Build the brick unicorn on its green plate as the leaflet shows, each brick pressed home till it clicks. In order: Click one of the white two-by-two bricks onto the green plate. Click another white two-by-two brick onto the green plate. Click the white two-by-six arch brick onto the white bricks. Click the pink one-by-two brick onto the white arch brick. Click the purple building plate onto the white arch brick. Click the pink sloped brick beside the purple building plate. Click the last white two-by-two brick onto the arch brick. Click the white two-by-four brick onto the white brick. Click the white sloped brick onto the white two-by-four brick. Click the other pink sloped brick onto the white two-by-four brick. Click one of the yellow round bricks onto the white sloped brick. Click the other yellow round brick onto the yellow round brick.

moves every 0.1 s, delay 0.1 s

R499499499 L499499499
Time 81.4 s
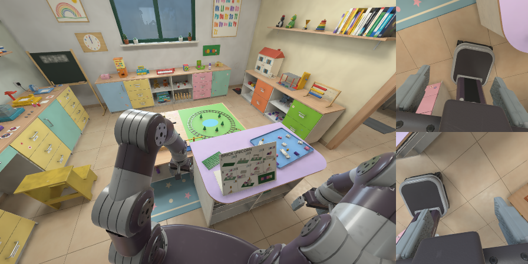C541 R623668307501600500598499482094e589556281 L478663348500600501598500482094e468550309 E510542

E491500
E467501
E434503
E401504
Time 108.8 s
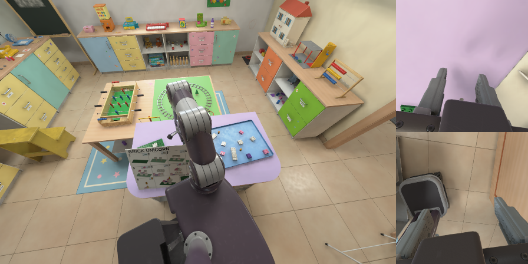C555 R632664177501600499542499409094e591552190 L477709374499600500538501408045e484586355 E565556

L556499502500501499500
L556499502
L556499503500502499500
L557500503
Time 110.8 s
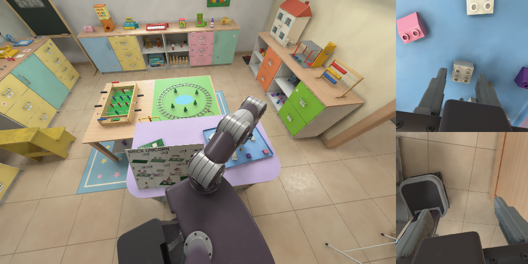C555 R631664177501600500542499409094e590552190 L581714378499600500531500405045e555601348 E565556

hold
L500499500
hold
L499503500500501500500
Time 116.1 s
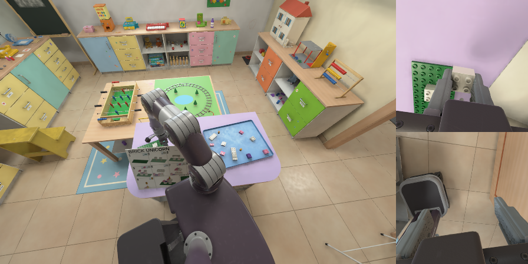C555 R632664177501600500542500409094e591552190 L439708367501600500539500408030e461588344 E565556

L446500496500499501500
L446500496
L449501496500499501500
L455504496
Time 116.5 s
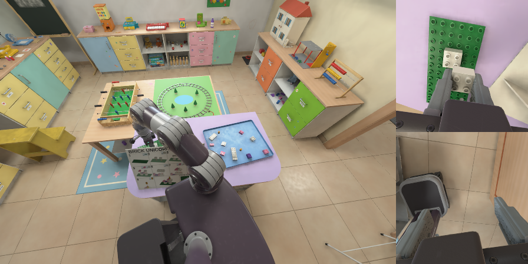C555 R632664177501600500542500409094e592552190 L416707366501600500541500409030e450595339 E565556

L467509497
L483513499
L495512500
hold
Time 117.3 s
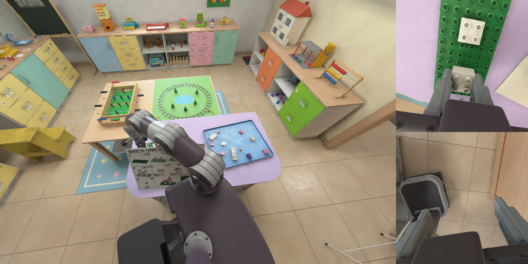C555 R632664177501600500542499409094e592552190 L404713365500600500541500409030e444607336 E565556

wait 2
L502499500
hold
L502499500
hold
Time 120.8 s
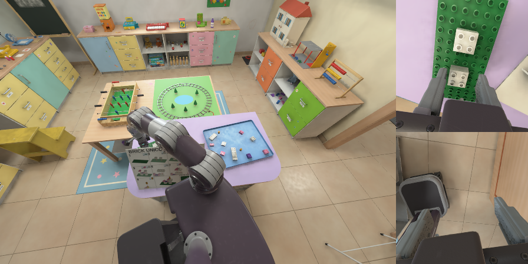C555 R632664177501600500542499409094e592552190 L410711365499600501542501409045e446602337 E565556

L553496507499491499500
L554498507500489500500
L555499507500488500500
L555499507499488500500
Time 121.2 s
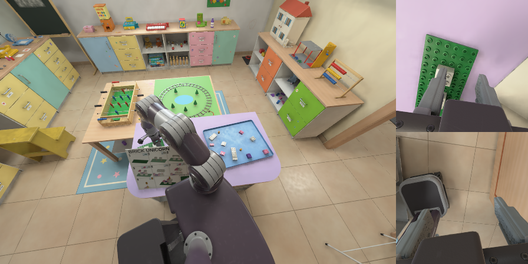C555 R632664177501600500542499409094e591552190 L431709369499600500554501416045e456593343 E565556

L554499507499488500500
L554499507499488501500
L554499507500488501500
L554499508500488500500
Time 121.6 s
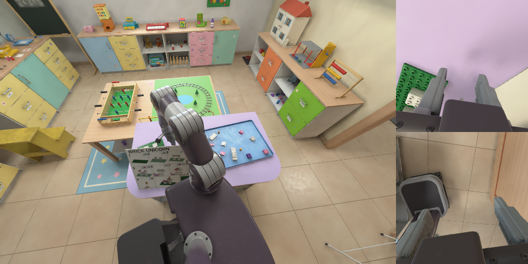C555 R632664177501600500542499409094e591552190 L454709372497600499568501427045e470588350 E565556

L553499507500488500500
L554500507500488500500
L554500508501488500500
L554500507501488500500
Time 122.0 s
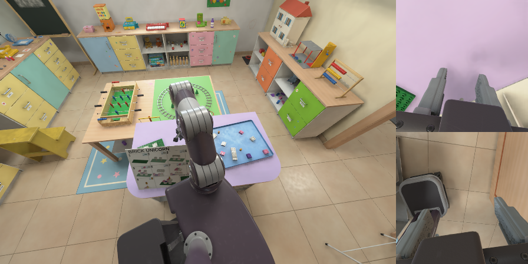C555 R632664177501600500542499409094e591552190 L477709375496600499580502440045e486586355 E565556

L553500506501488499500
L553499507501488499500
L554499504501488499500
L554500499501488499500
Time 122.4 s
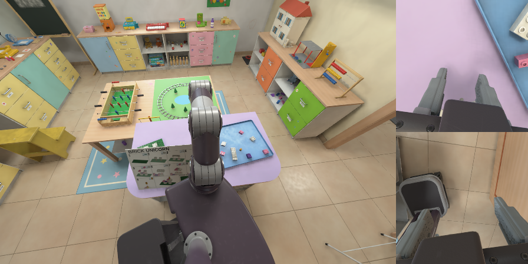C555 R632664177501600499542499409094e591552190 L501709379496600500590504456045e504586357 E565556

L553500493501488499500
L552499487501488499500
L550499481502488500500
L548499476502488500500
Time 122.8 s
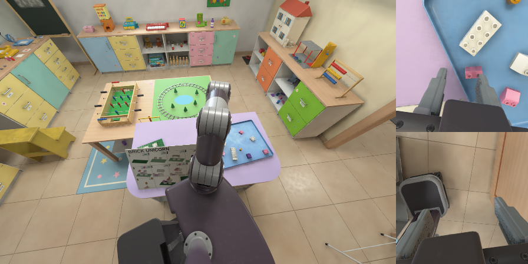C555 R631664177501600499542499409094e591552190 L524709376496600501596504473045e521586354 E565556

L547499474501488499500
L547500473501489498500
L546501473501490498500
L545501473500490498500
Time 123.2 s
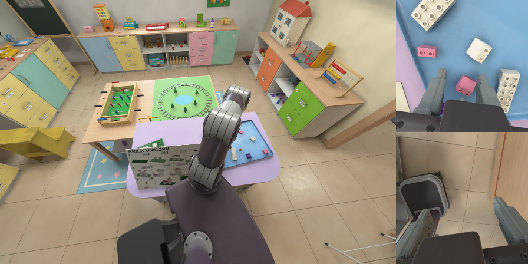C555 R631664177501600500542499409094e591552190 L545709366495600503599505490045e537586345 E565556

L541503476500493498500
L533507480500496498500
L520511487498498498500
L509514494497500497500
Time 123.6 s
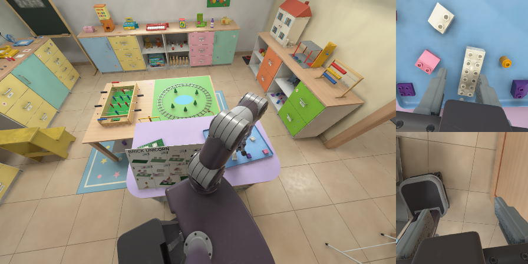C555 R631664177501600500542499409094e591552190 L562710356497600503600503501045e548588337 E565556

L503509498498500497500
hold
hold
hold
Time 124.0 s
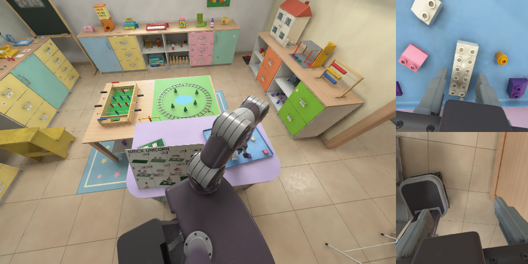C555 R631664177501600500542499409094e591552190 L565714354499600500600501501045e550591338 E565556

hold
hold
L498500500
hold
hold
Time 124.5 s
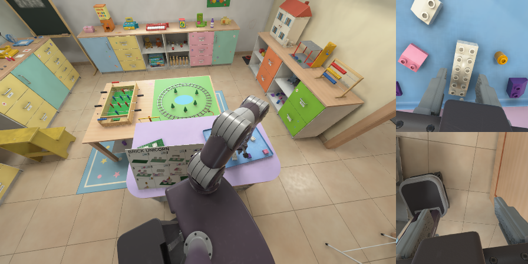C555 R631664177500600500542499409094e591552190 L565714354499600500600501501045e550591338 E565556

hold
L499507500
L499515500
L499516500
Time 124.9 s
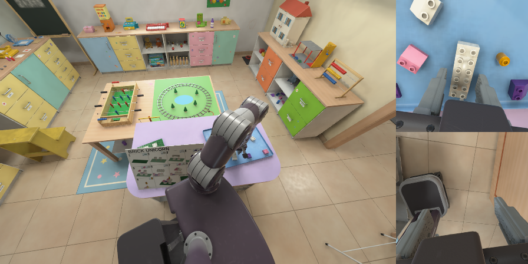C555 R631664177501600500542500409094e591552190 L565717354499600500600501501045e550592338 E565556

L499512501500501499500
L499506500
L499501500
hold
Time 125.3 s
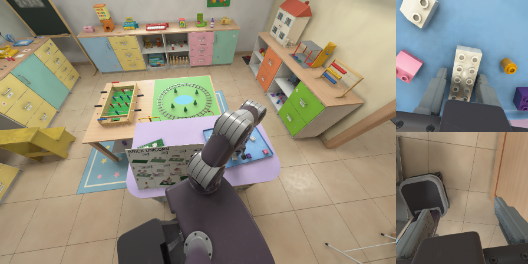C555 R631664177501600500542499409094e591552190 L564721354500600500600500500045e551598340 E565556

hold
L500499500500499500460
L500499500500499500460
L499499500500500500460
L499500499500501500490
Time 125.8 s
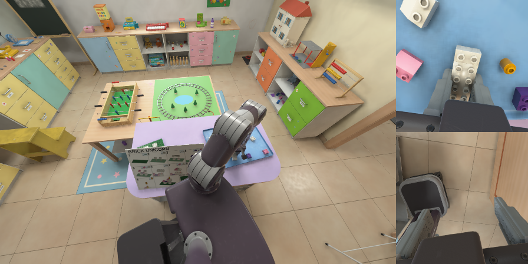C555 R631664177500600500542499409094e591552190 L565721354500600500600500501031e551598340 E565556

L499498499500500500490
L499489500500500500490
L498479501
L490476505
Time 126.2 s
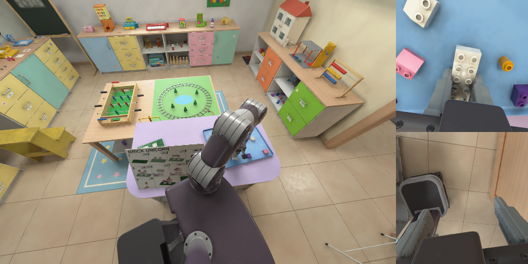C555 R631664177500600500542499409094e591552190 L564718354500600500600500501030e551596339 E565556

L480479511500501500500
L467485518500504500500
L457491523500507500500
L452495526500509501500
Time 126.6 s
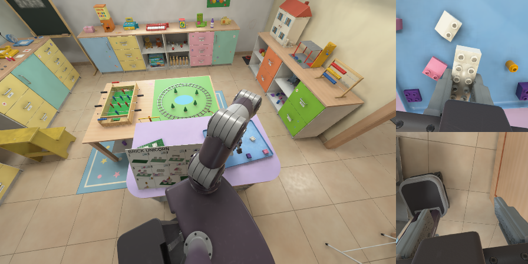C555 R631664177500600500542500409094e591552190 L554710360501600500600499496030e543587342 E565556

L451498526500511501500
L451499527500513501500
L450499526500513501500
L448499522500513501500
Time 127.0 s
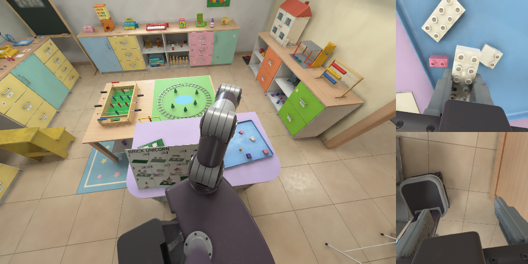C555 R631664177500600500542500409094e591552190 L533709372501600500598499479030e528586350 E565556

L447499518501513501500
L445499512501513500500
L444499506500513500500
L444499499500513501500
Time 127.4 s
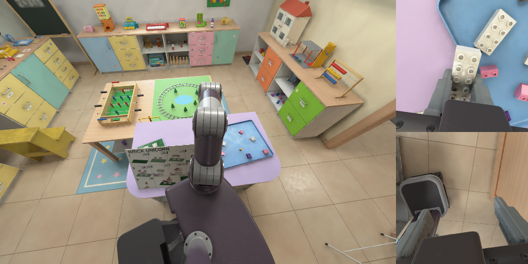C555 R632664177500600500542500409094e591552190 L510709379501600500592499461030e511587354 E565556

L444499495500513501500
L444499493500513501500
L444499492500513501500
L444499492500513501500
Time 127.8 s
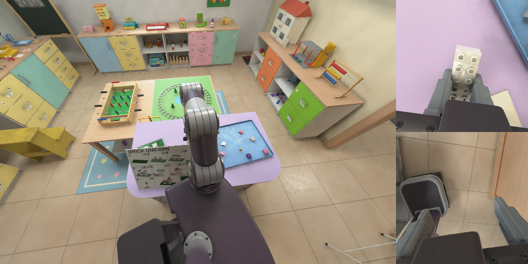C555 R632664177501600500542500409094e591552190 L486708377501600500583499444030e493587353 E565556

L444499492500513501500
L444499493500513501500
L445499492500513501500
L444499493500514501500
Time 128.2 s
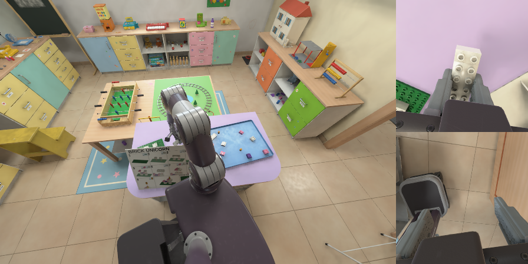C555 R632664177501600500542500409094e591552190 L462708374501600500570499429030e477588349 E565556

L444499493500514501500
L444499493500513501500
L444499493501513501500
L445500493501512501500
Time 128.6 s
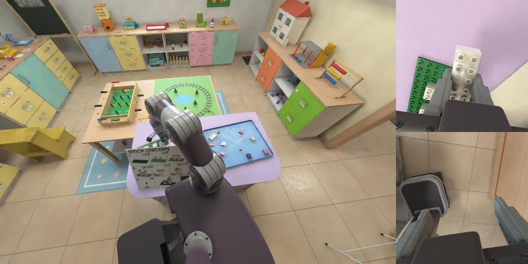C555 R632664177501600500542500409094e591552190 L438708371501600500554499416030e463592344 E565556

L446501493500511501500
L451503493500508501500
L459506494500504501500
L475511497500502501500
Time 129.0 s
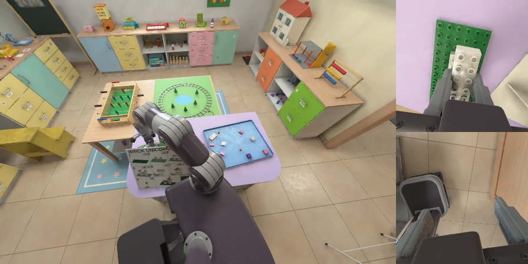C555 R632664177501600500542500409094e592552190 L416709368501600500542500409030e452599339 E565556

L489514499
L497509499
hold
L501500500
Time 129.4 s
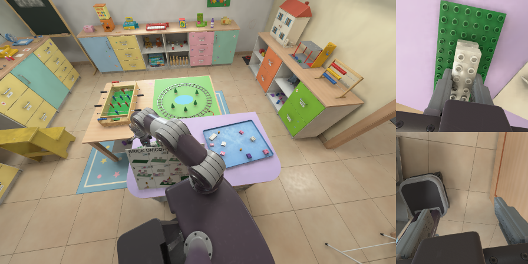C555 R632664177501600500542499409094e592552190 L411713368501600500541500409030e448606337 E565556

hold
hold
L502500500500500501500
L502501500500500502500
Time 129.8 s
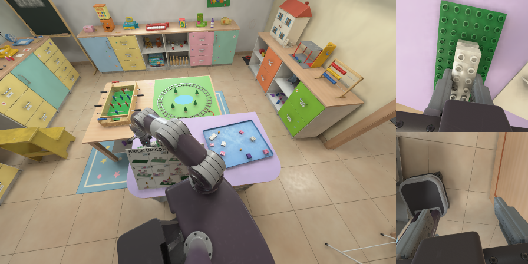C555 R632664177501600500542499409094e592552190 L411713368500600500541500409030e448607338 E565556

hold
L501501500
L501503499
L501505499
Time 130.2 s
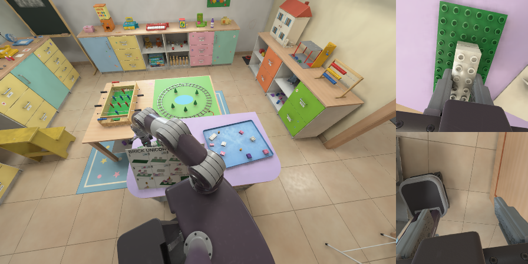C555 R632664177501600500542499409094e592552190 L411714368499600500541501409030e449607338 E565556

L501511500
L501517500
L501516499
L501515500
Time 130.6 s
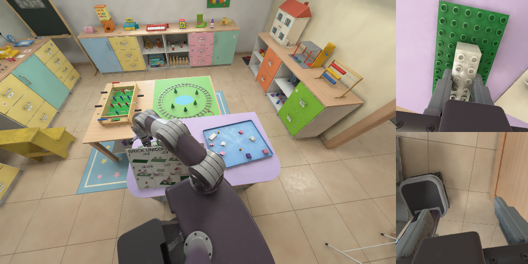C555 R631665177500600500542500409094e590552191 L410716369498600501541501409030e447609340 E565556

L501509500
L501503500
L501501500
hold
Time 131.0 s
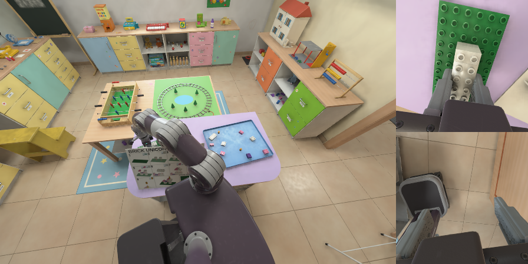C555 R632664177501600500542499409094e591552190 L411715368498600501541501409030e449608338 E565556

L501501499
hold
L501501499499500500511
hold
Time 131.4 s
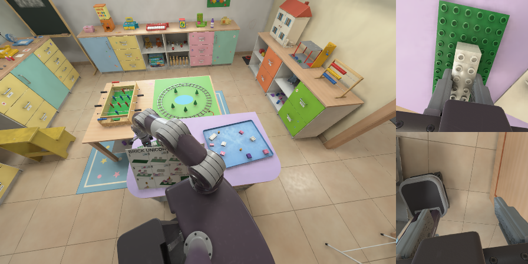C555 R632664177501600500542499409094e591552190 L411715368498600500541501409030e449608338 E565556

hold
hold
L501497499
L501489499
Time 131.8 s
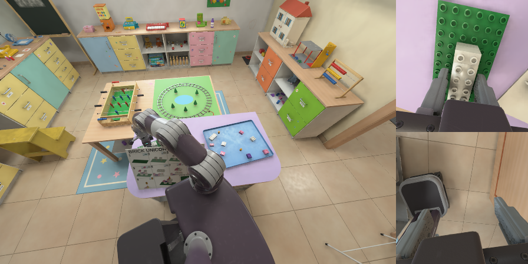C555 R632664177501600500542499409094e592552190 L411716368499600500541500409041e449608338 E565556

L503480500
L512478502500499499500
L523481503500497498500
L536487505500494499500
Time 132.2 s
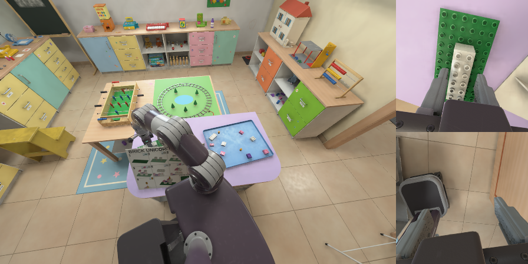C555 R632664177501600500542499409094e592552190 L415708369499600500542500409041e450602338 E565556

L547493507500490499500
L552498508500486499500
L553500507500484499500
L553501507500484500500
